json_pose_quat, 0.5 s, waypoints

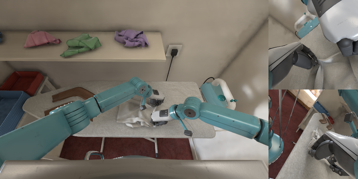R 314 -118 915, 0 0 -100, 20 98 0, 0, tips 17 43 122, 16 57 125, 5 40 122. L 430 -121 914, 0 0 -100, -28 96 0, 0, tips 19 -45 122, 21 -58 124, 5 -45 124. Base. Head 0 54. Camera 97 0 1527, 58 0 -81, 0 -100 0
{"right": {"position": [0.314, -0.118, 0.915], "rotation": [0.001, -0.101, -0.995, 0.002], "gripper": 0.000, "thumb": [0.017, 0.043, 0.122], "index": [0.016, 0.057, 0.125], "middle": [0.005, 0.040, 0.122]}, "left": {"position": [0.430, -0.121, 0.914], "rotation": [0.000, -0.141, 0.990, -0.002], "gripper": 0.000, "thumb": [0.019, -0.045, 0.122], "index": [0.021, -0.058, 0.124], "middle": [0.005, -0.045, 0.124]}, "base": [0.000, 0.000, 0.000], "head": [-0.001, 0.950]}

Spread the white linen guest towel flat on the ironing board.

{"right": {"position": [0.313, -0.121, 0.906], "thumb": [0.019, 0.065, 0.110], "index": [0.020, 0.039, 0.117], "middle": [0.005, 0.036, 0.120]}, "left": {"position": [0.430, -0.125, 0.906], "rotation": [0.001, -0.141, 0.990, -0.003], "thumb": [0.019, -0.068, 0.110], "index": [0.020, -0.044, 0.117], "middle": [0.005, -0.039, 0.120]}}
